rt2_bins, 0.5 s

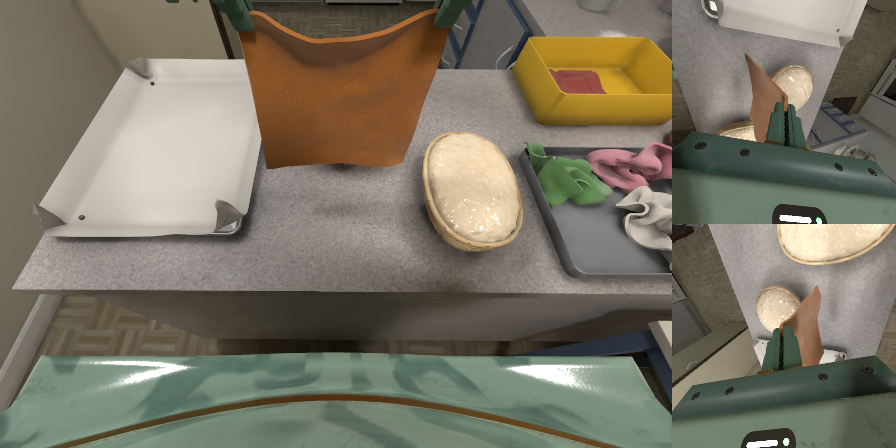R 461 -116 352, 44 5 -90, -89 -5 -44, 2. L 457 99 351, 43 -7 -90, 90 -7 44, 3. Base. Head 0 60. Camera 119 0 498, 50 0 -87, 0 -100 0

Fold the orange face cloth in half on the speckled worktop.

0 84 145 103 140 172 132 255 82 149 103 113 173 136 255 128 128 128 128 128
